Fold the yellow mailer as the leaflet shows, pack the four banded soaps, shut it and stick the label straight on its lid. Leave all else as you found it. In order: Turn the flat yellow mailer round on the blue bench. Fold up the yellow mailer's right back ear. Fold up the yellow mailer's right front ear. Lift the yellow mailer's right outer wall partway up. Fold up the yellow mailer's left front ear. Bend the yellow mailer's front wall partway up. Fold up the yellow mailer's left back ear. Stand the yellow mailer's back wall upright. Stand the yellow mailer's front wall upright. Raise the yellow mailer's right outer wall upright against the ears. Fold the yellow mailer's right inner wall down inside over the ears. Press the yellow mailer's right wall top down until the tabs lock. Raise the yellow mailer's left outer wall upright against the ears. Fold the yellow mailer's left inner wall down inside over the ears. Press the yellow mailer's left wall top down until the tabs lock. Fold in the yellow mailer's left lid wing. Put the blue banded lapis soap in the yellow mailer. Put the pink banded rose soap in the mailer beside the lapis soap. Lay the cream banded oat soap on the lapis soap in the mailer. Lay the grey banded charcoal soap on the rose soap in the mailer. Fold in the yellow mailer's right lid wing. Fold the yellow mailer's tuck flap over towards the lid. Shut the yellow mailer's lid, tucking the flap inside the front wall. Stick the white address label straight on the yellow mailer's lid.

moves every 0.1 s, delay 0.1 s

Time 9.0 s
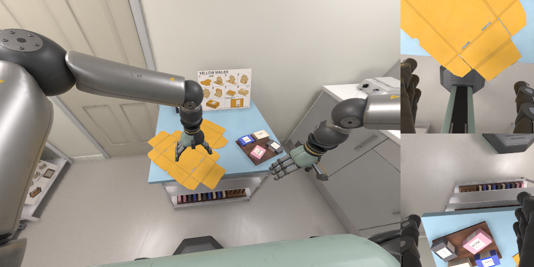C547 R600633318500600500400500490126t500425645i523574647m500574647r477574647e634516268 L496627337499600500599501510126t500576645i523426647m500426647r477426647e435524308 E494547

Rt500504500i500496500m500496500r500496500 L479494535507489496500t500495500i500505500m500505500r500505500
Rt500508500i500492500m500492500r500492500 L474494542509487495500t500492500i500508500m500508500r500508500
Rt500510500i500490500m500490500r500490500 L476494541509487495500t500490500i500510500m500510500r500510500
Rt500510500i500490500m500490500r500490500 L477494540509487495500t500490500i500510500m500510500r500510500
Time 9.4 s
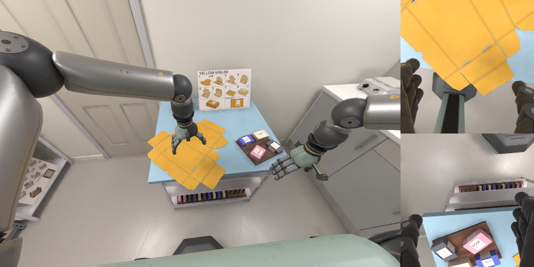C547 R600633318500600500400500490123t500429645i523569647m500569647r477569647e634516268 L489626350503600509597495523123t500571645i523431647m500431647r477431647e428525308 E494547

Rt500509499i500490499m500490499r500490499 L477494540509487495500t500491500i500511500m500511500r500511500
Rt500507499i500489499m500489499r500489499 L477494541509487495500t500492500i500511500m500511500r500511500
Rt500506500i500489500m500489500r500489500 L476494541509487496500t500494500i500511500m500511500r500511500
Rt500506500i500495500m500495500r500495500 L476494541509487496500t500494500i500504500m500504500r500504500
